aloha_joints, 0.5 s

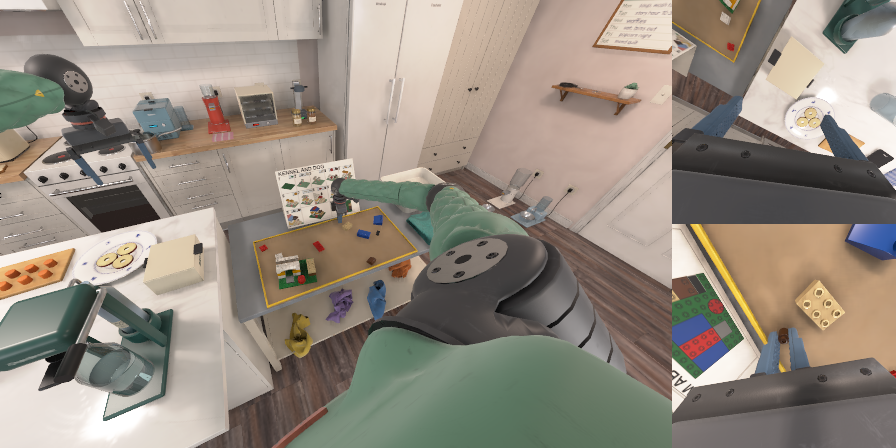R joints 40 61 -56 69 73 -71 -55, 750 -708 30, 0 0 -100, -86 52 0, 14. L joints 98 18 -89 76 -84 95 -122, 899 -36 533, 0 0 -100, 0 100 0, 110. Torso joints 863. Camera 126 -65 847, 52 -51 -69, -70 -71 0
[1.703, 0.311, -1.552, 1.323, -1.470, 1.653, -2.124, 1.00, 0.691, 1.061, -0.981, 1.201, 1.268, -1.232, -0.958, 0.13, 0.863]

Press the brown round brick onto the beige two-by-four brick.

[1.703, 0.313, -1.552, 1.325, -1.469, 1.653, -2.124, 1.00, 0.702, 1.148, -0.952, 1.402, 1.274, -1.319, -0.842, 0.00, 0.863]
